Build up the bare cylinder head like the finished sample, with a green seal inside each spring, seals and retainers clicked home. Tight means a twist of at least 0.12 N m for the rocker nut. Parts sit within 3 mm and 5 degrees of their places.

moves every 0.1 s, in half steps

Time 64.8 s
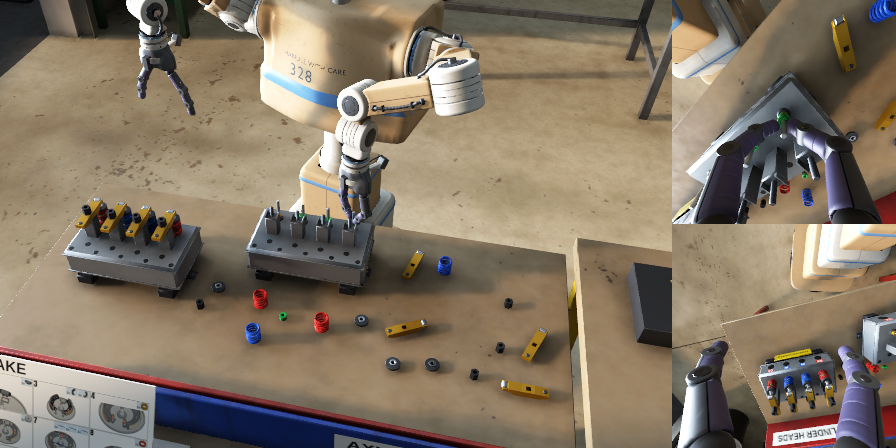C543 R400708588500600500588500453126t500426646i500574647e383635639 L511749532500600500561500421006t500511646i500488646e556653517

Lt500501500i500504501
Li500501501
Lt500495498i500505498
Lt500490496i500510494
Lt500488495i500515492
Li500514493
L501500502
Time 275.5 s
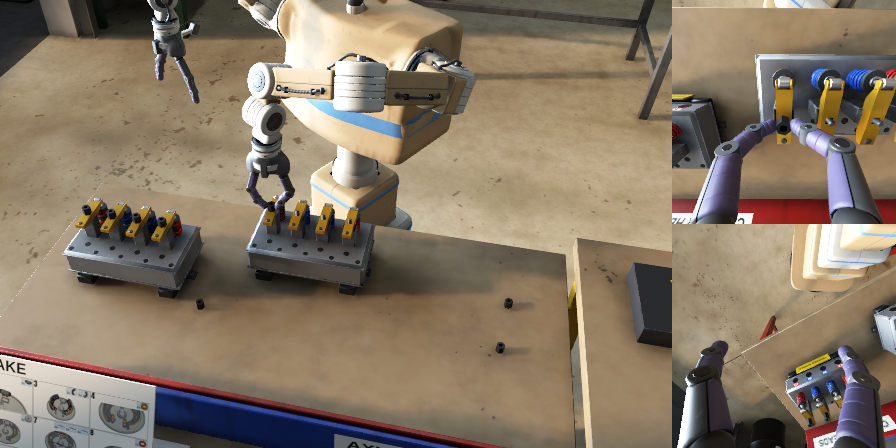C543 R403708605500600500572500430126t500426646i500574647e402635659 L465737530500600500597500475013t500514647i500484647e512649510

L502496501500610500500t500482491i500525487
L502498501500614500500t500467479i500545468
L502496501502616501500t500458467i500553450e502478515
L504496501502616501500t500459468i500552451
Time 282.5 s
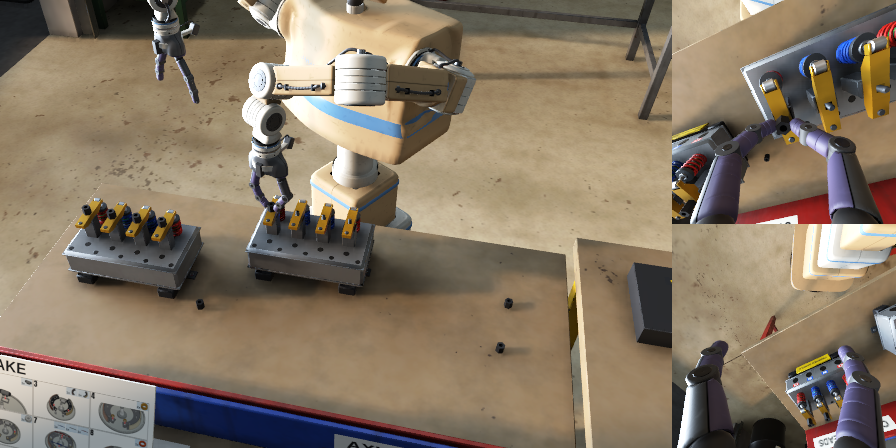C543 R403708605500600500572500430126t500426646i500574647e402635659 L465738530500600500581500441012t500514646i500485646e512647511

L502498501500616500500t500459468i500554449
L504496501500616500500t500460469i500553451
L504496501502616501500t500461470
L504494501502616501500e499478518
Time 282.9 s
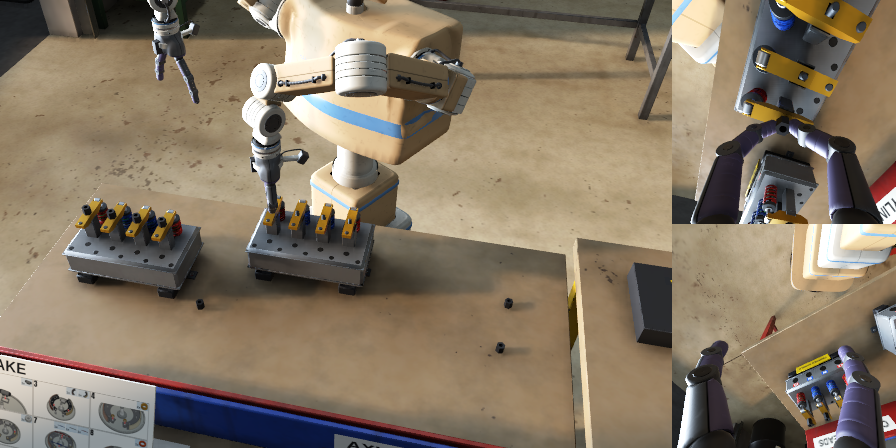C543 R403708605500600500572500430126t500426646i500574647e402635659 L465738530500600500510500400008t500512644i500487645e513643514

L503494503500616500500
L503494503499614502500
L506494502499612502500
L506494502500616500500e498480522
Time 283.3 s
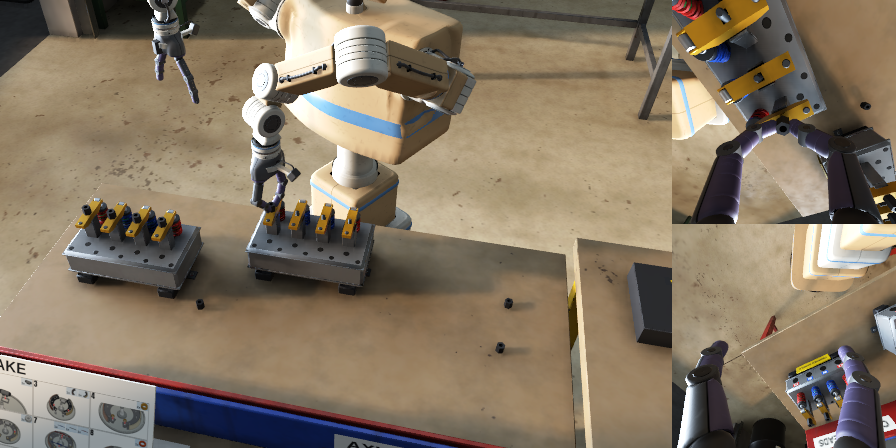C543 R403708605500600500572500430126t500426646i500574647e402635659 L465738530500600500433500426008t500512644i500487645e513639518

L506494502500616500500
L506494502500614500500e500494508
L506494502500614500500e499506496
L506496500500616500500
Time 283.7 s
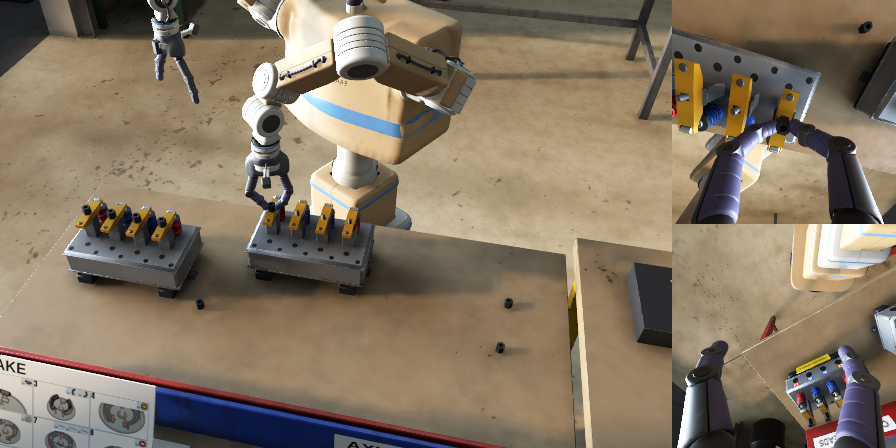C543 R403708605500600500572500430126t500426646i500574647e402635659 L464738530500600500400500500008t500512644i500487645e512637520

L506496500500616500500e500500500
L506494500500616500500
L506494500502614501500e500500500
L506496500502614501500e499504496
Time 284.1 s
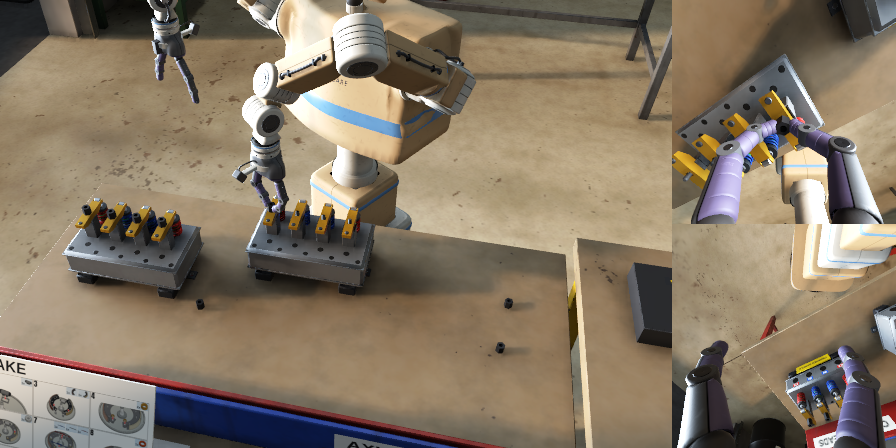C543 R403708605500600500572500430126t500426646i500574647e402635659 L464738530500600500433500575008t500512644i500487645e512636521

L506496500499616502500
L505494497499616502500e499502498
L505494497500614500500
L505496497500610500500
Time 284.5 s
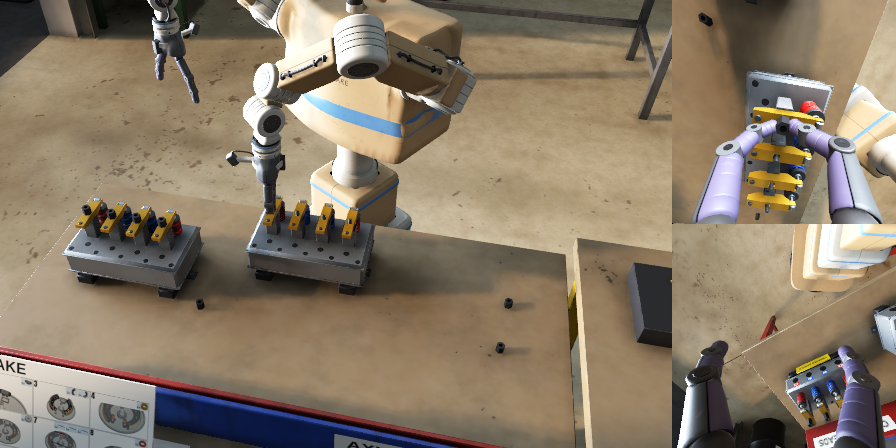C543 R403708605500600500572500430126t500426646i500574647e402634659 L465738530500600500511500599008t500512644i500487645e512636521

L504494499500586500500
L504494499500556500500
L502494499500528500500
hold
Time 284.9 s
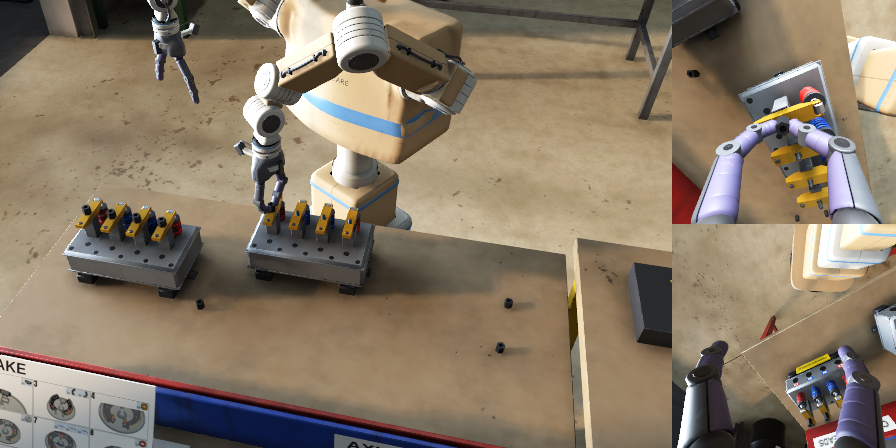C543 R403708605500600500572500430126t500426646i500574647e402635658 L465738530500600500554500584008t500512644i500487645e512634523

hold
L502494499500498500500t500469480i500545466
L502494499500494500500t500488495i500518492
L504494499500486500500t500501500i500499500
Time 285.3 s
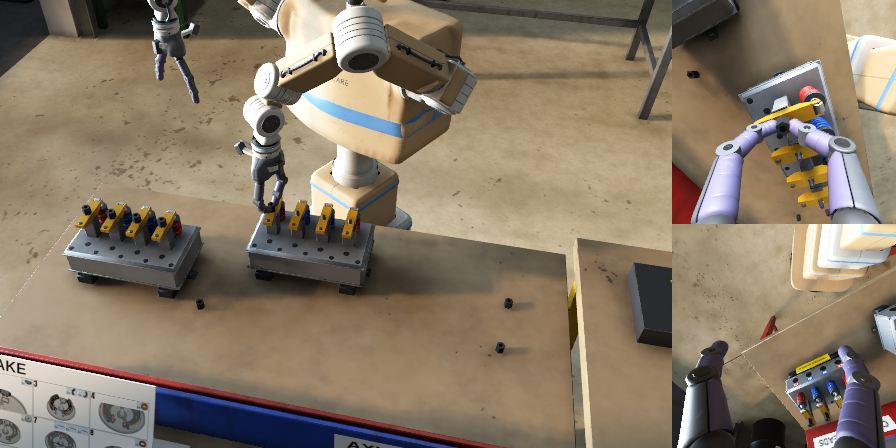C543 R403708605500600500572500430126t500426646i500574647e402635658 L465738530500600500553500585009t500513645i500487645e512634523

L504496499500474500500t500503500i500497500
L504496499500442500500t500503499i500496500
L502498501500410500500
L502498501500394500500
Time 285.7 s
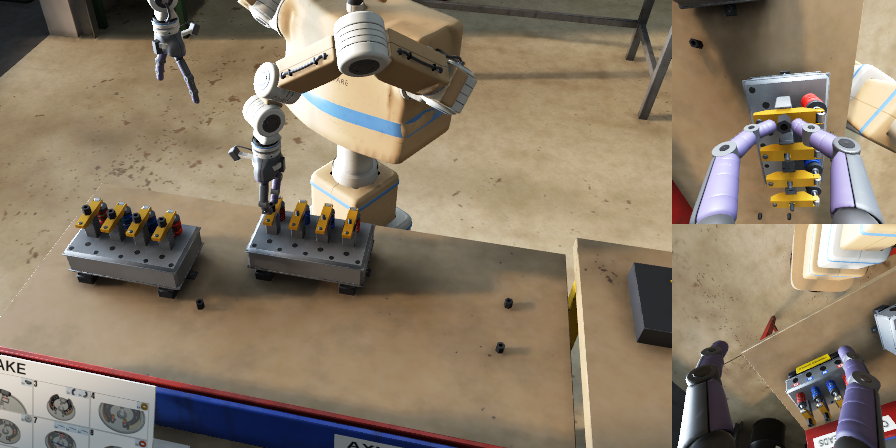C543 R403708605500600500572500430126t500426646i500574647e402635658 L465738530501600500516500599017t500517645i500483646e512636521

L502498501500390500500
L504498501499390502500
L504498501500392500500
L504498501500392500500
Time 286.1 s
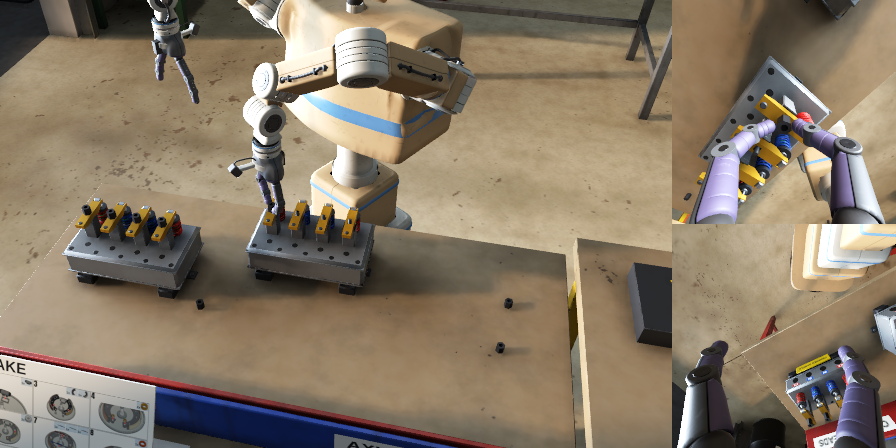C543 R403708605500600500572500430126t500426646i500574647e402635659 L465738530500600501441500581018t500517644i500482646e513640516

L504498501500388500500t500502501i500499500
L504498501498392499500
L502496501498390499500t500502501e496516493
L502498501500390500500
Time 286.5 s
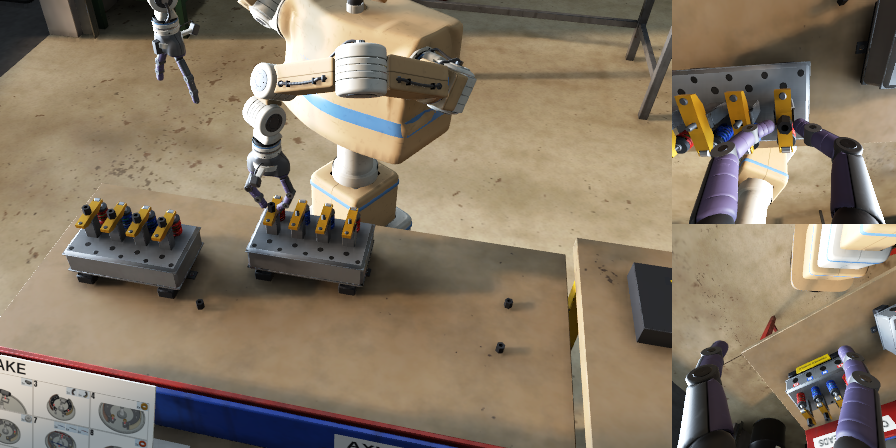C543 R403708605500600500572500430126t500426646i500574647e402635659 L465738530500600500401500513021t500519645i500481646e512644513

L504498501500392500500
L504498499500392500500t500501500i500499500
L504498501500390500500i500499501
L502498501500390500500
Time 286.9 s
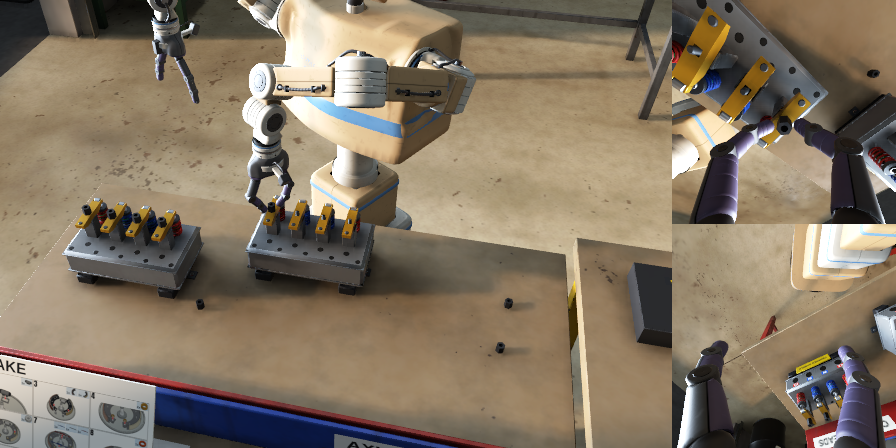C543 R403708605500600500572500430126t500426646i500574647e402635659 L465738530500600500421500438023t500520646i500480646e512648510

L502498501500392500500e496506501
L502498501500390500500e496498505
L504498501500392500500t500501501
L504496499500390500500e498502501
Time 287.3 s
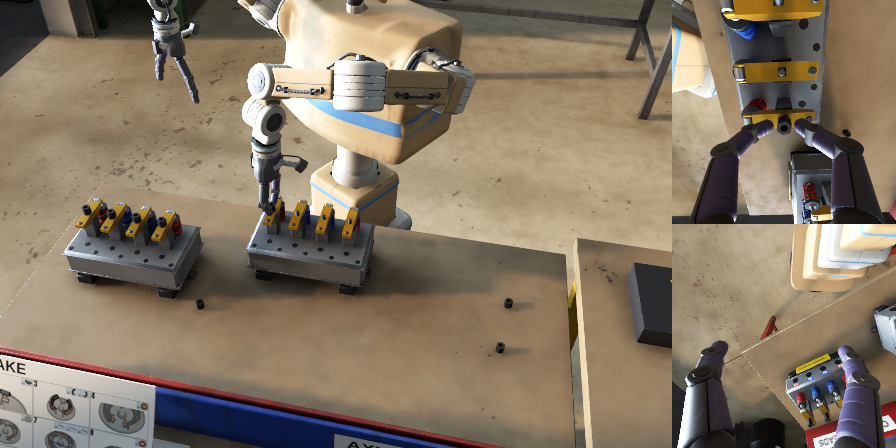C543 R403708605500600500572500430126t500426646i500574647e402635659 L465738530500600500479500402023t500520646i500480647e512650510

L504498499500392500500e499498502
L504498501500392500500e499496504
L502498501500390500500
L502496501500390500500e498500501
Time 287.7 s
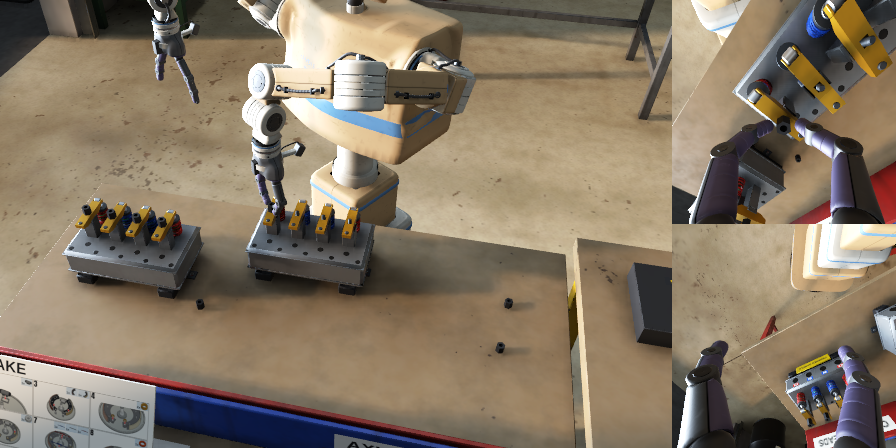C543 R403708605500600500572500430126t500426646i500574647e402635659 L465738530500600500554500416024t500521646i500480647e512650510

L504498501500388500500
L504498501500390500500e499496504
L504498499500398500500
L504496499500436500500
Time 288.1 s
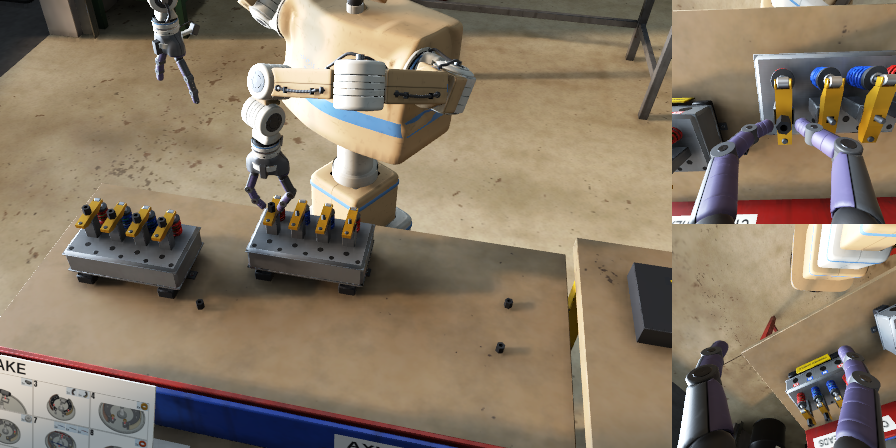C543 R403708605500600500572500430126t500426646i500574647e402635659 L465738530501600500599499489024t500521646i500480647e512649510

L504498501499474502500
hold
L504498501500500500500
hold
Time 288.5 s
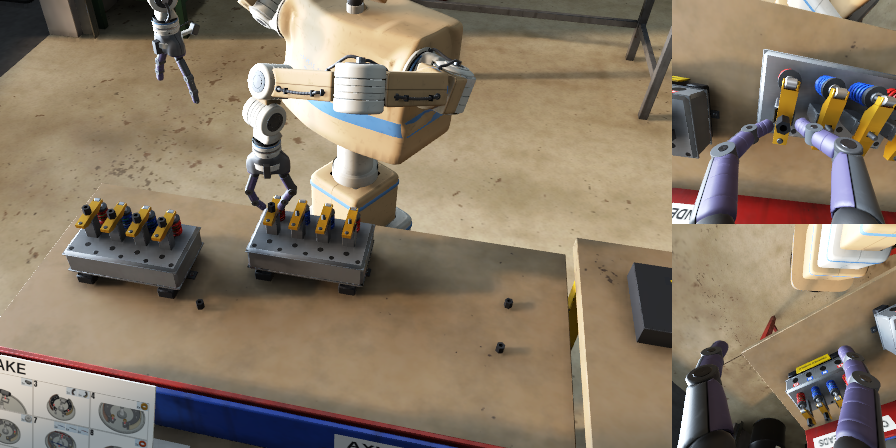C543 R403708605500600500572500430126t500426646i500574647e402635659 L465738530500600500600500500024t500521646i500480647e512650509

hold
L502498499500502500500t500494500i500506500
L502498499500506500500
L504498501500514500500t500494500i500506500
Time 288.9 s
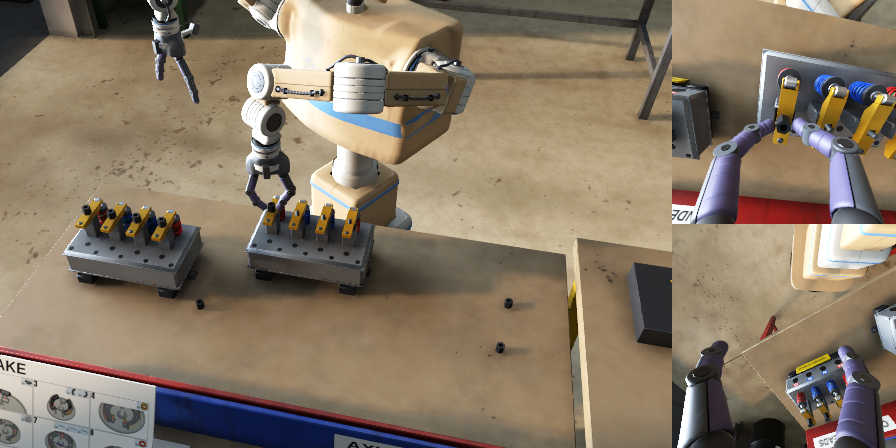C543 R403708605500600500572500430126t500426646i500574647e402635659 L465738530501600500600499498016t500517646i500484647e512650510

L504498501500526500500t500494500i500506500e501492504
L504498501502560501500t500491496i500512495
L504498501502594501500t500475486i500536478
L502498501499610502500t500462473i500552455e501480513
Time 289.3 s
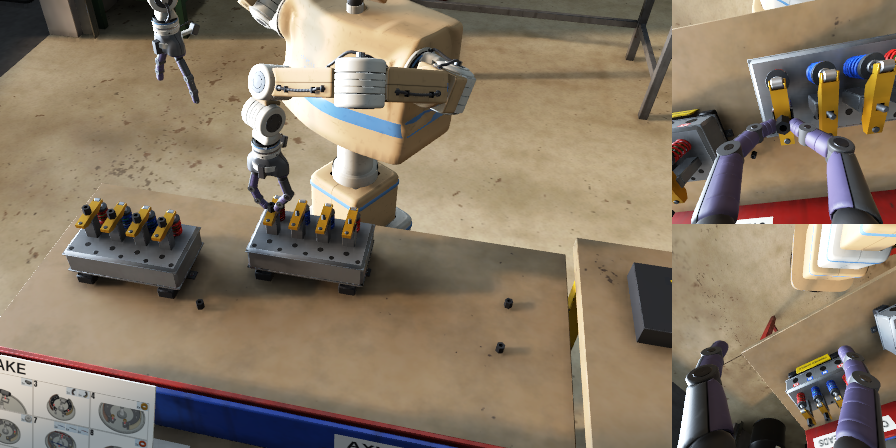C543 R403708605500600500572500430126t500426646i500574647e402635659 L465738530501600501591500458010t500513646i500486647e512648511

L504496501499614502500t500459468i500554447
L504496501500618500500i500554448
L503496503500614500500t500460469e499478518
L503494503500616500500t500461470i500555448
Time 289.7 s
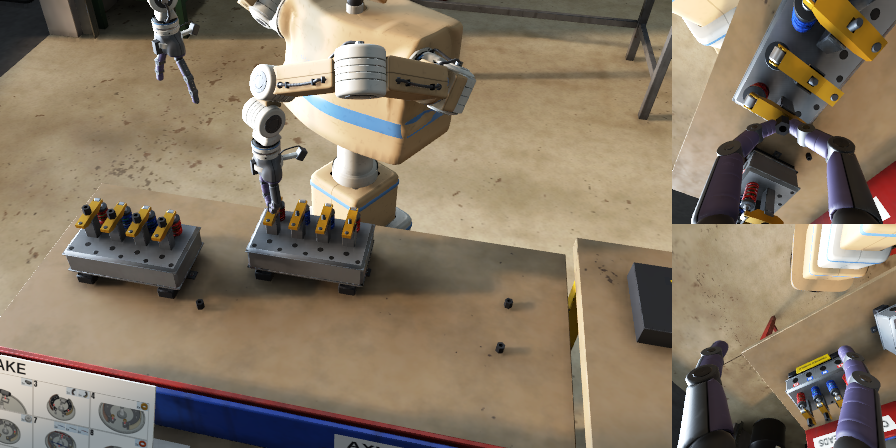C543 R403708605500600500572500430126t500426646i500574647e402635659 L465738530500600500530500405008t500511645i500487646e512643514

L503494503500616500500
L503494503500614500500
L505494504500616500500
L506494502500616500500e499480520
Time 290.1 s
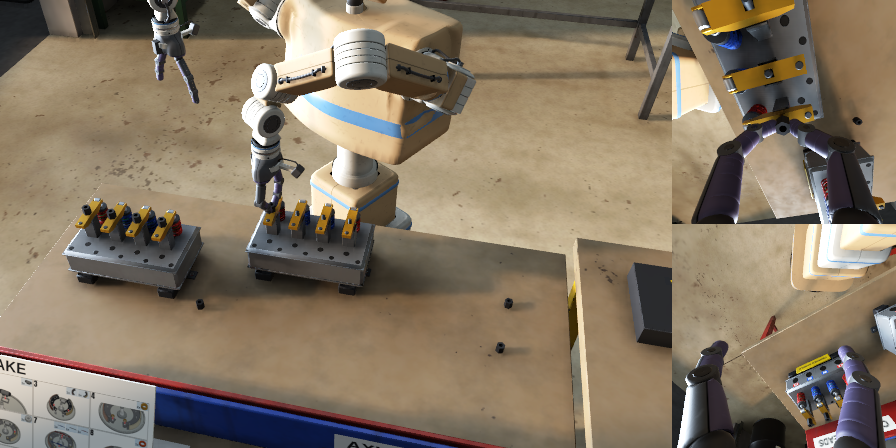C543 R403708605500600500572500430126t500426646i500574647e402635659 L464738530500600500449500414008t500512645i500487646e512640517

L506494502500612500500
L506494502500590500500
L506494502500572500500e499500502
L506494500500560500500
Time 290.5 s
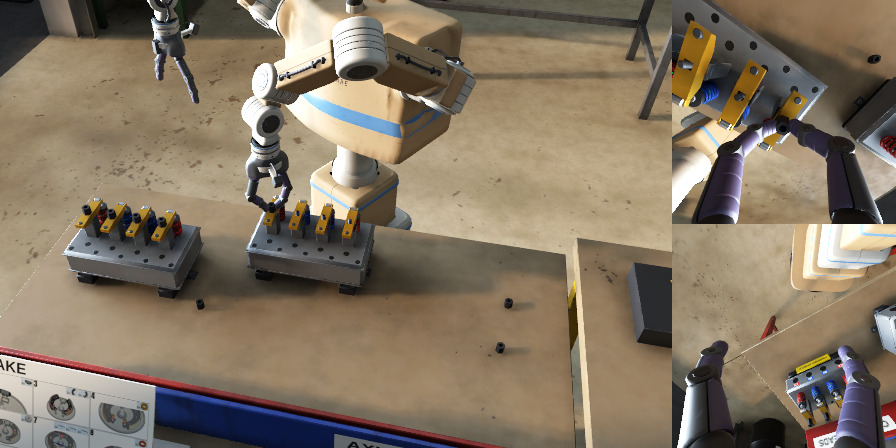C543 R403708605500600500572500430126t500426646i500574647e402635659 L464738530501600500406501465008t500512645i500487646e512637520

L506494500502556501500
L506494500499556502500e501500498
L506494500499558502500
L506494500500558500500
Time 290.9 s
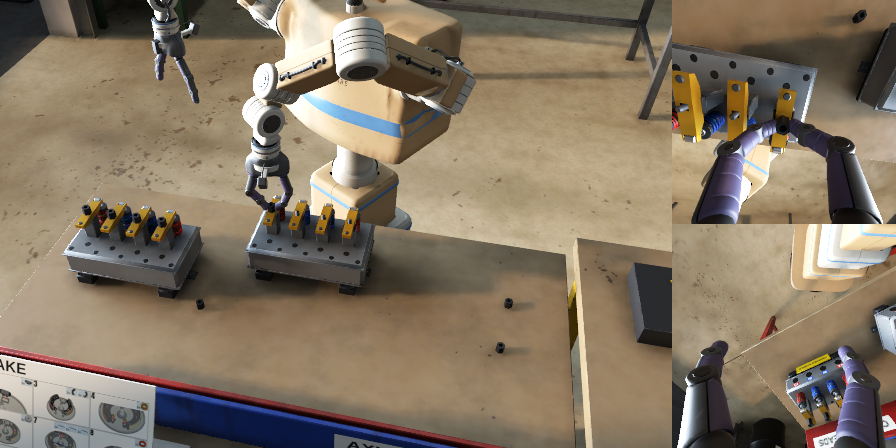C543 R403708605500600500572500430126t500426646i500574647e402635659 L464738530500600500400500506008t500512645i500487646e513637520

L506494500500556500500
L506494500500556500500e499504498
L506494500500558500500
L507494498500556500500
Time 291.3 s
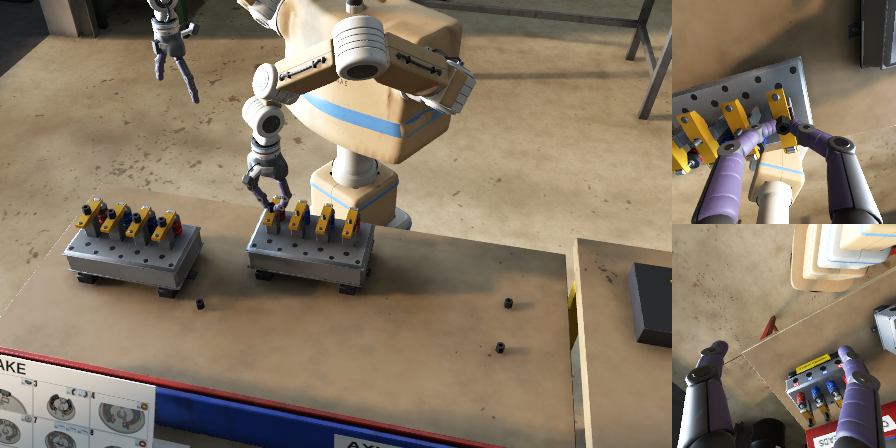C543 R403708605500600500572500430126t500426646i500574647e402635659 L464738530500600500411500546008t500512645i500487646e512636520

L507494498500556500500e500502500
L507494498500556500500
L507494498500556500500e499502498
L505496497499558502500
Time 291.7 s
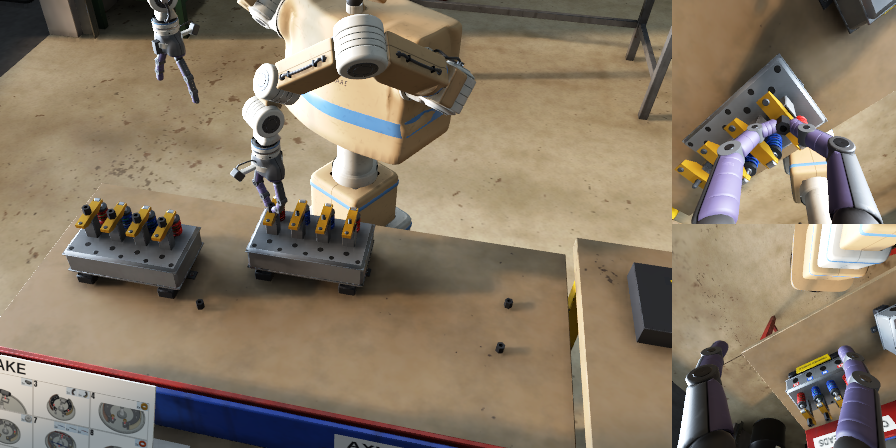C543 R403708605500600500572500430126t500426646i500574647e402635658 L465738530501600500437500578008t500512645i500487646e512636520

L504498501500490500500e495504503
hold
hold
L504496499
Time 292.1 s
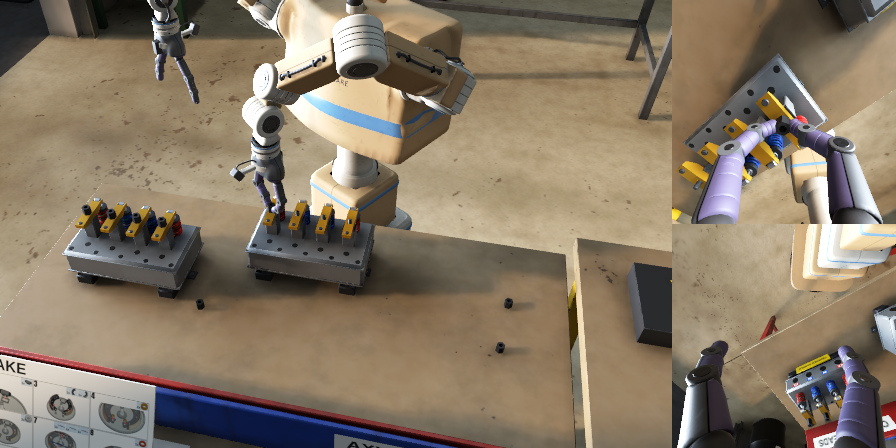C543 R403708605500600500572500430126t500426646i500574647e402635658 L465738530501600500435500576008t500512645i500487646e512636521

hold
L504496499500502500500
L504496499500518500500e498510491
L504496499500534500500
L504496499501542502500
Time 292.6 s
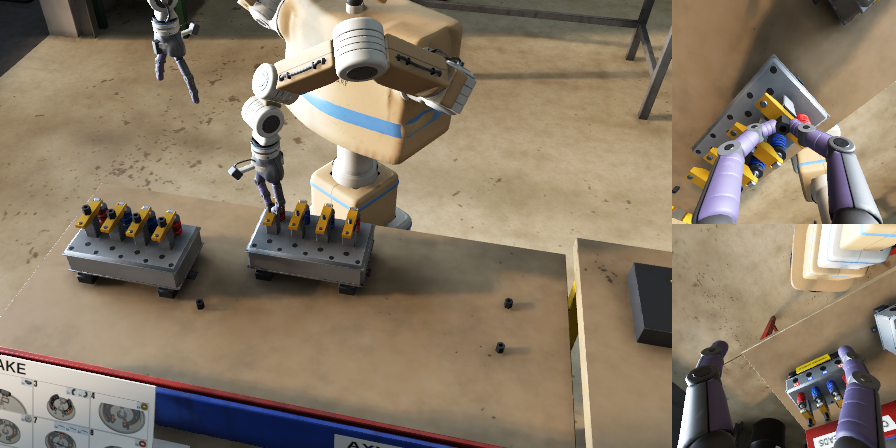C543 R403708605500600500572500430126t500426646i500574647e402635659 L465738530501600500445500583008t500512645i500487646e512637520

L504496499499542502500
L504496499500526500500
L504496499500510500500
hold
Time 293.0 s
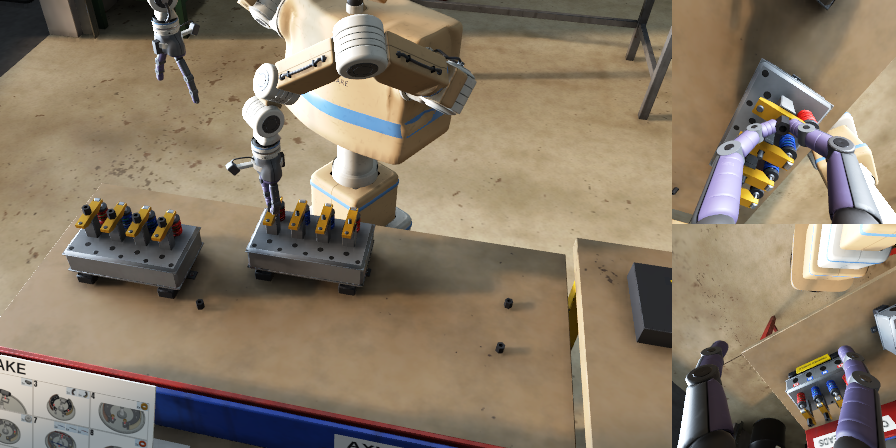C543 R403708605500600500572500430126t500426646i500574647e402635659 L465738530501600500463500593008t500512645i500487646e512636521

hold
L502496499500516500500
L502496499500532500500e498510493
L504496499500540500500
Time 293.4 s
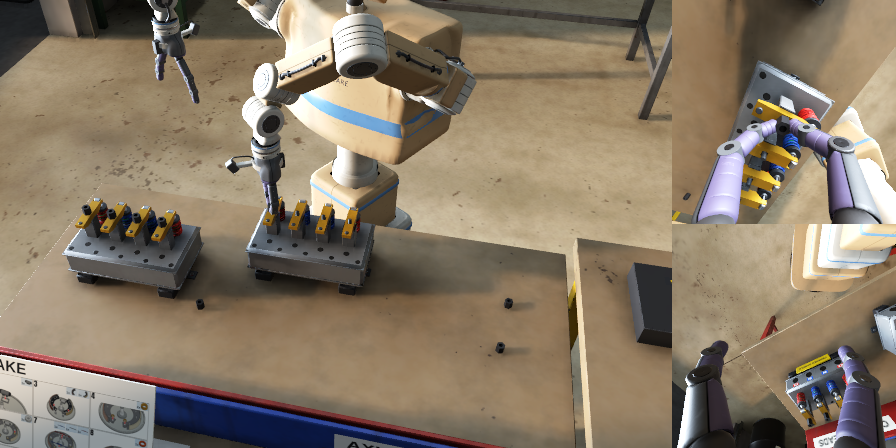C543 R403708605500600500572500430126t500426646i500574647e402635658 L465738530501600500474500596008t500512645i500487646e512637520

L502496499502536501500
L502496499500524500500
hold
hold
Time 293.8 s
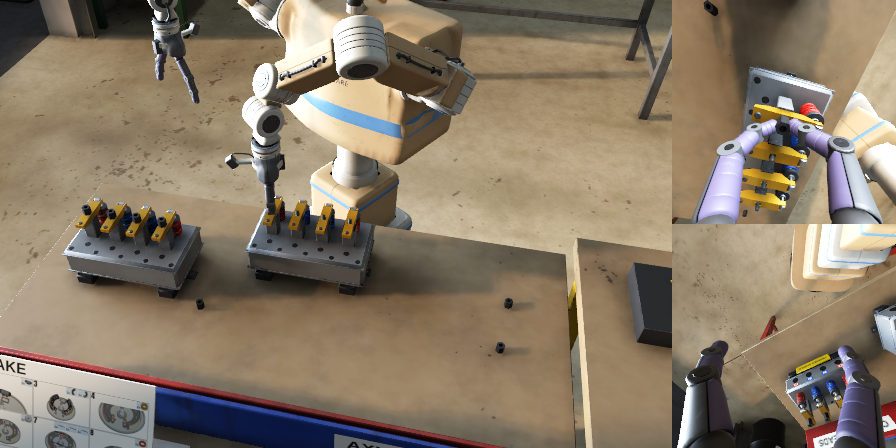C543 R403708605500600500572500430126t500426646i500574647e402635658 L465738530501600500491500600008t500512645i500487646e512637521

L502496499501514502500
L502496499501526502500t500461471i500555447
L502496499500520500500e497504497
L502496501500508500500
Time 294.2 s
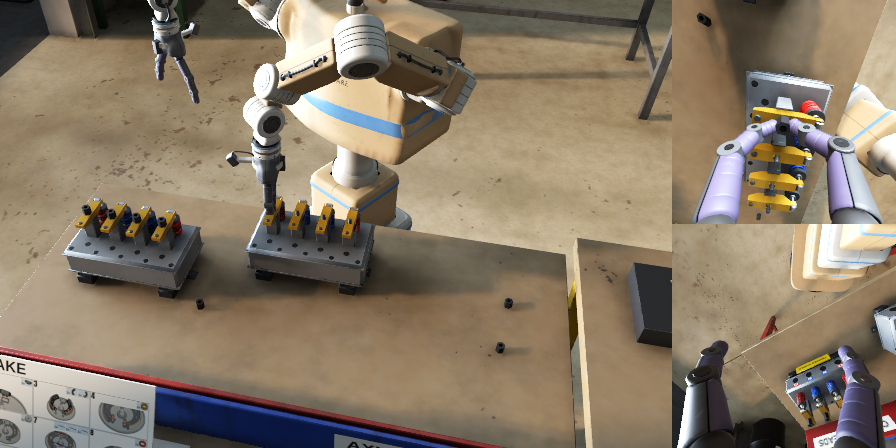C543 R403708605500600500572500430126t500426646i500574647e402635658 L465738530501600500502500600008t500512645i500487646e512637520

hold
hold
hold
L502494499500500500500t500478488i500535479
L502494499500496500500t500501500i500501500
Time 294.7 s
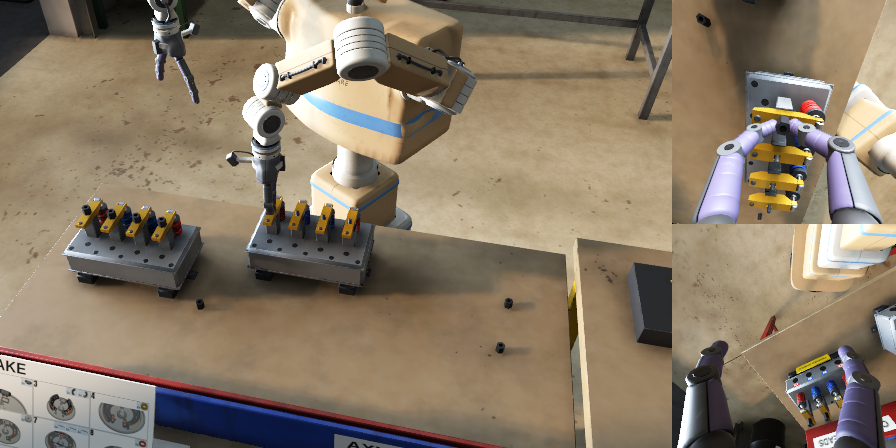C543 R403708605500600500572500430126t500426646i500574647e402635658 L465738530501600500502500600009t500512645i500487646e512637520

L502494501500488500500t500502500i500498500
L504494501500476500500t500503500i500496500
L504496501500446500500t500505500i500495500
L504498501500416500500t500506500i500495500
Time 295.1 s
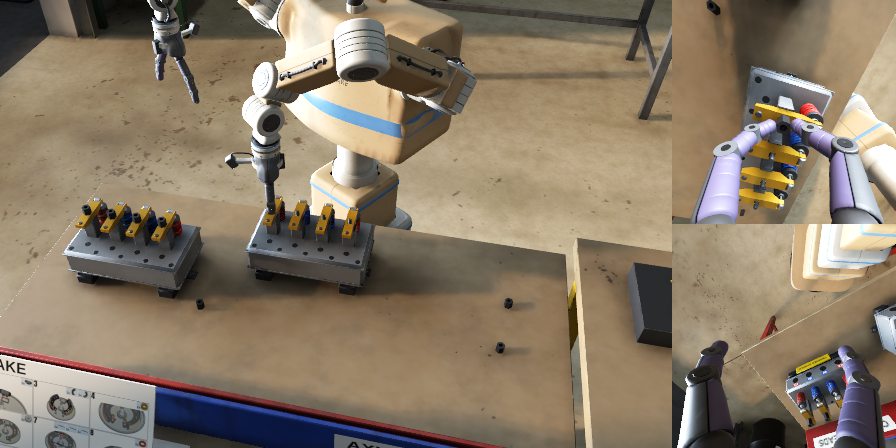C543 R403708605500600500572500430126t500426646i500574647e402635659 L465738530501600500481500598018t500517645i500483647e512638519

L504498501500400500500t500504500i500497500
L504498501500396500500
L504498501500394500500
L504498499498396499500
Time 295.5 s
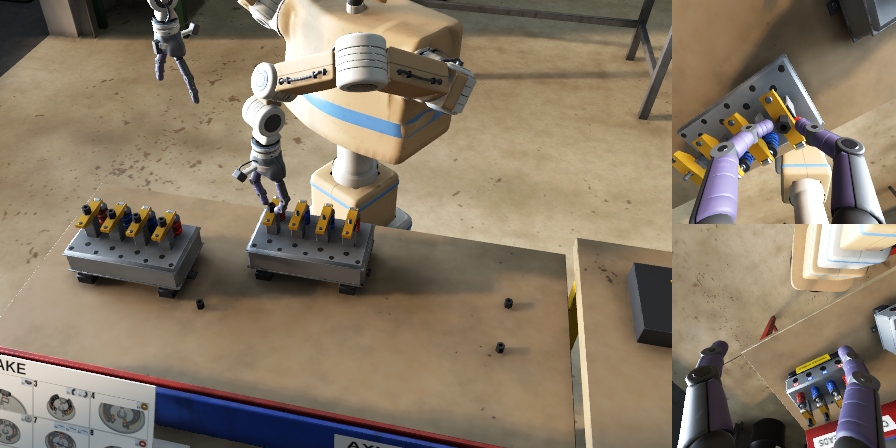C543 R403708605500600500572500430126t500426646i500574647e402635659 L465738530500600501420500560024t500521646i500480647e513642515

L504498499498396499500
L502498501500394500500e496516493
L502498501500394500500
L504498501500402500500
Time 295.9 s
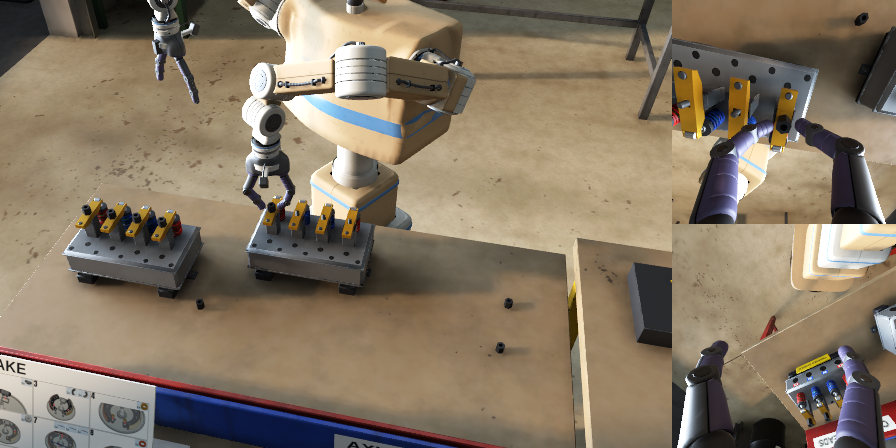C543 R403708605500600500572500430126t500426646i500574647e402635659 L464738530500600500401500488024t500521646i500480647e512645512

L504498501500438500500
L504498501500476500500
hold
hold
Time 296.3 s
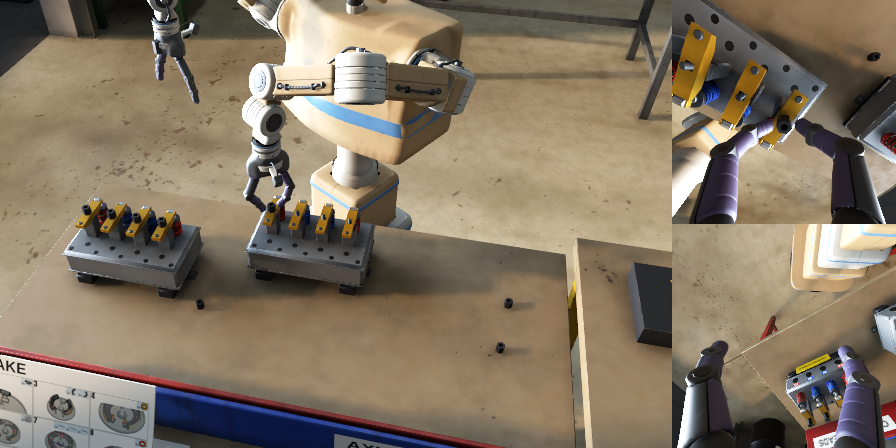C543 R403708605500600500572500430126t500426646i500574647e402635659 L465738530500600500408500461024t500521646i500480647e512647511

L504488501t500503501i500497500
L504478501
L504470499499494502500i500498500
L502464499499486502500
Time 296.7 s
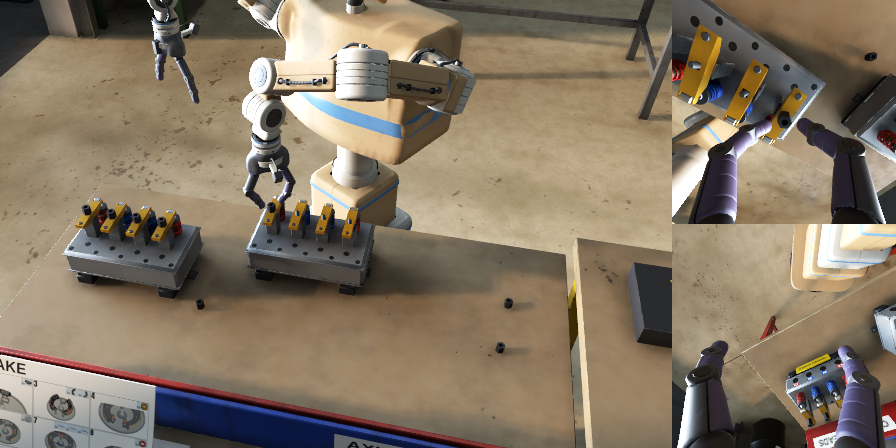C543 R403708605500600500572500430126t500426646i500574647e402635659 L465734530500600500408500460029t500523646i500477647e513645512

L502460499500482500500
L504462501501480498500
L504468501500480500500
L504476501500486500500
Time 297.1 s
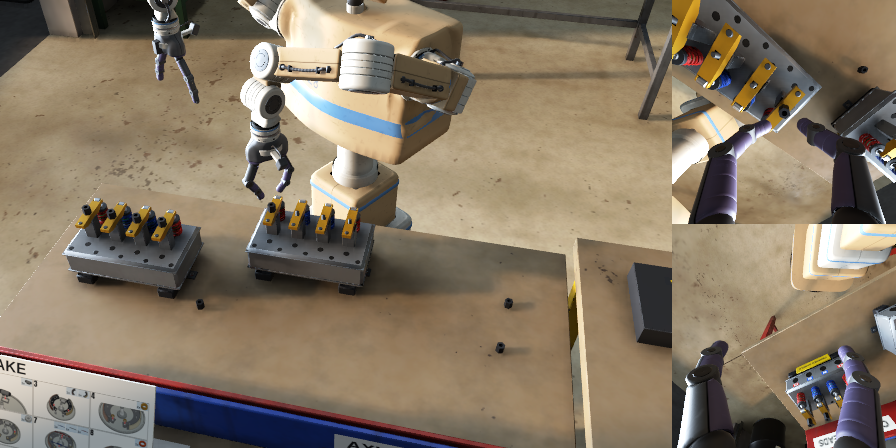C543 R403708605500600500572500430126t500426646i500574647e402635659 L465727530500600500415500447030t500524646i500477647e515641513

L504484501500492500500
L502492501
hold
hold
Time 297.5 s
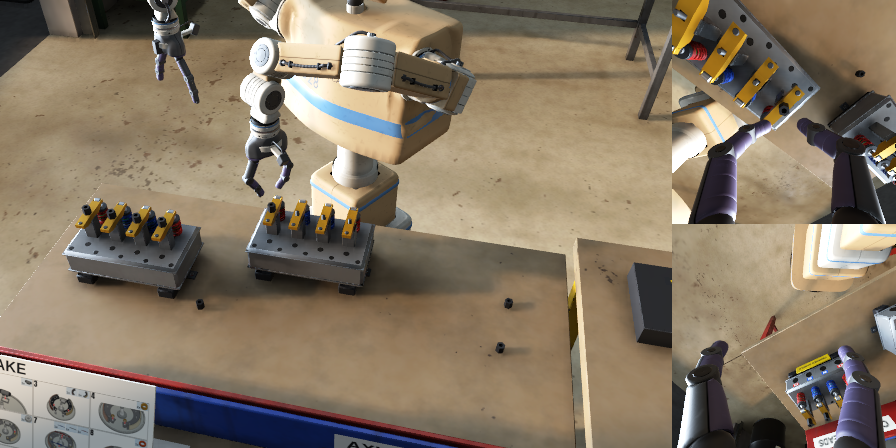C543 R403708605500600500572500430126t500426646i500574647e402635659 L465725530500600500417500444030t500524646i500477647e515640513

hold
B502497500
B508488500
B516476500
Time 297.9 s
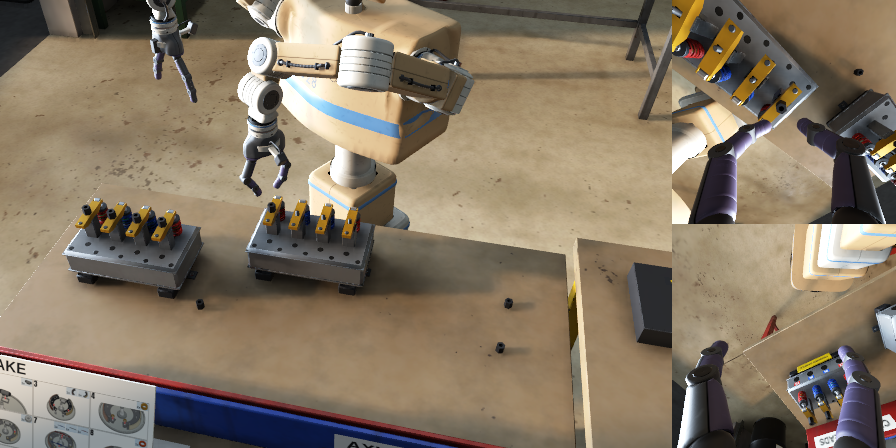C543 R401708605500600500572500430126t500426646i500574647e399635659 L462725530499600500417500444030t500524646i500477647e513640514

B524464500
B530456500
B533451500
B532452500
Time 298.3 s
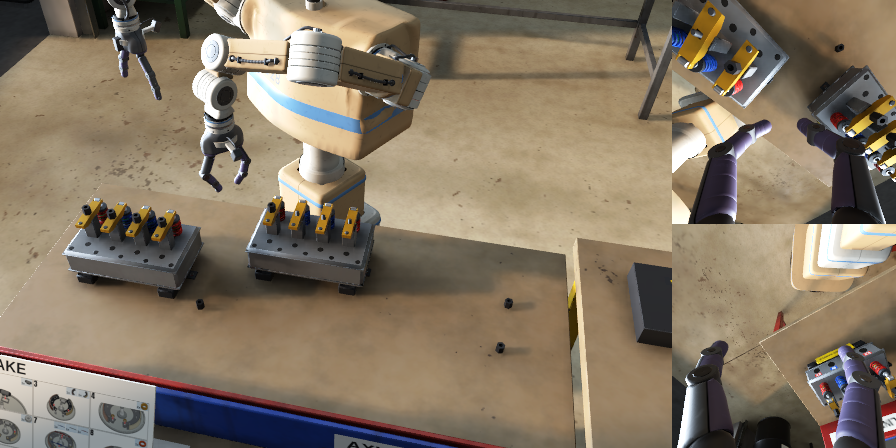C543 R380709609500600500572500430126t500426646i500574647e379635662 L441726534500600500417500445030t500524646i500477647e492641517

B530455500
B525463499
B518473499
B509486500
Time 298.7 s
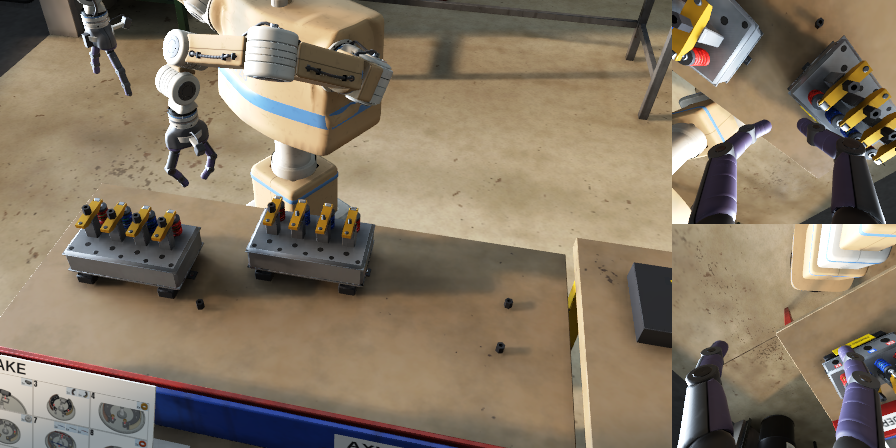C543 R360709613500600500572500430126t500426646i500574647e360635666 L421725538500600500417500445030t500524646i500477647e474640520

hold
hold
hold
hold
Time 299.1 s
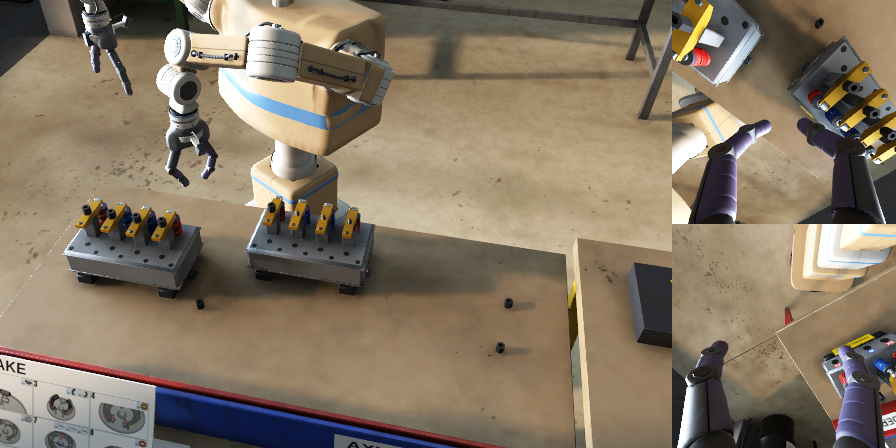C543 R361708613500600500572500430126t500426646i500574647e359635667 L422725538499600500417500445030t500524646i500477647e473640521

R498500501 L497504495500496500500
L502512484500490500500
L508522471500484500500
L509530461500478500500
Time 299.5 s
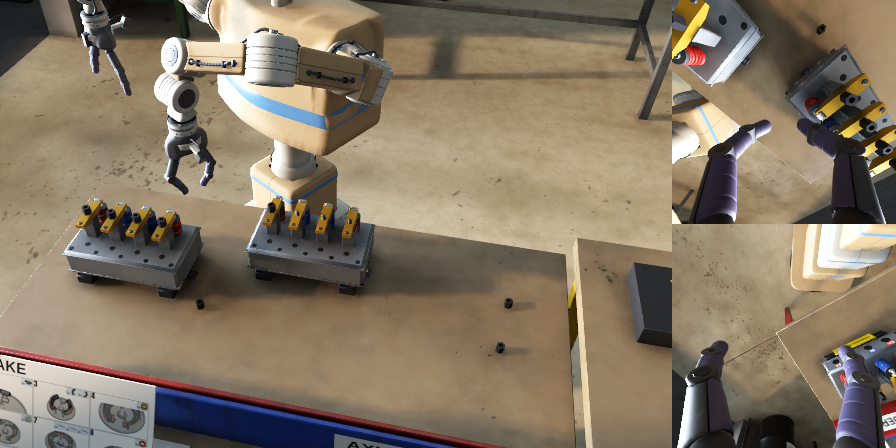C543 R360708613500600500572500430126t500426646i500574647e359635667 L422728535500600500420500439030t500524646i500477647e473642519

L507540452500470500500
L506544448500468500500
L505548443498466499500
L505548443498466499500
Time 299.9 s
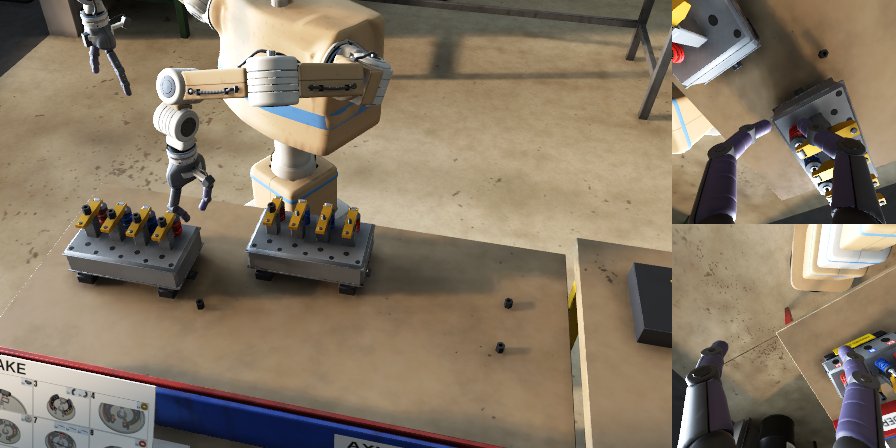C543 R360708613500600500572500430126t500426646i500574647e359635667 L422738524501600500436501423030t500524646i500477647e473650514

L508548442499464502500
L508548442499464502500
L507546444498466499500
L505546443498466499500
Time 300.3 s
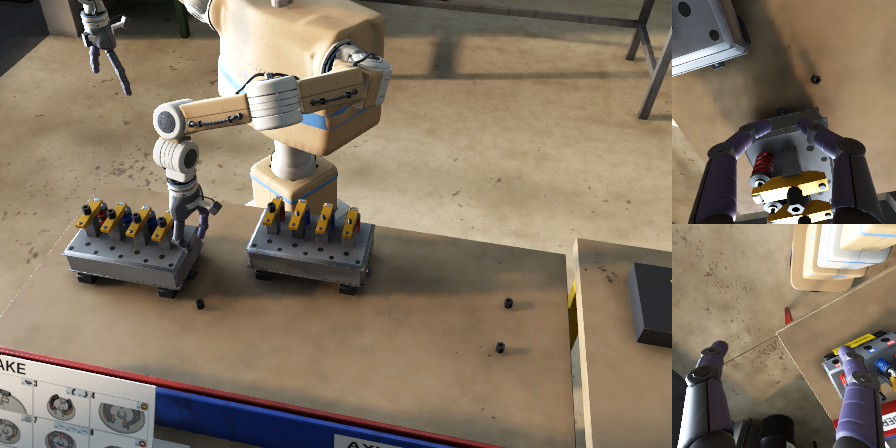C543 R361708613500600500572500430126t500426646i500574647e359635667 L423748512501600500458501409030t500524646i500477647e474658510

L507546444499466502500
L507546444499468502500
L507546444498468501500
L505544450498468501500
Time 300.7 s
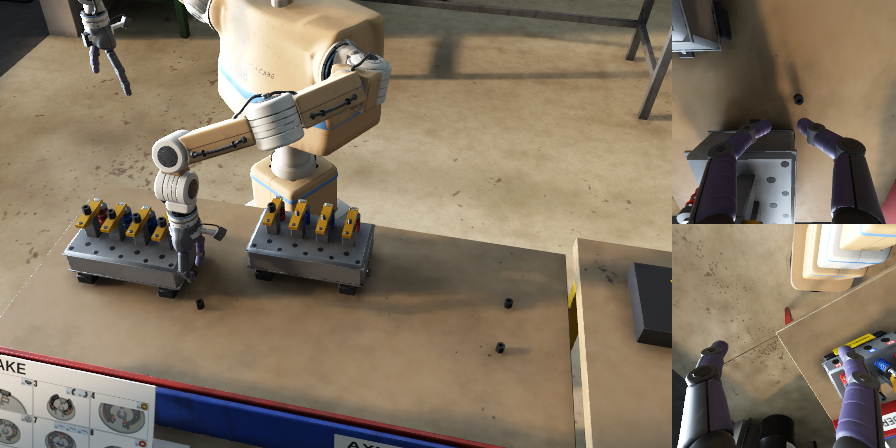C543 R361708613500600500572500430126t500426646i500574647e359635667 L424760498500600500484500401030t500524646i500477647e473666507

L505538460499474502500
L504528472500480500500
L504516485498488499500
L503506497
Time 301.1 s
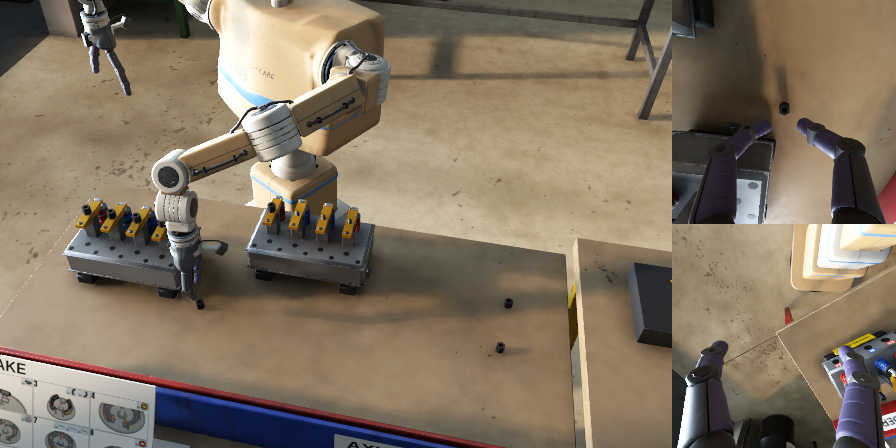C543 R361708613500600500572500430126t500426646i500574647e359635667 L424766493501600500497500400030t500524646i500477647e472673507

hold
L504498501
hold
hold
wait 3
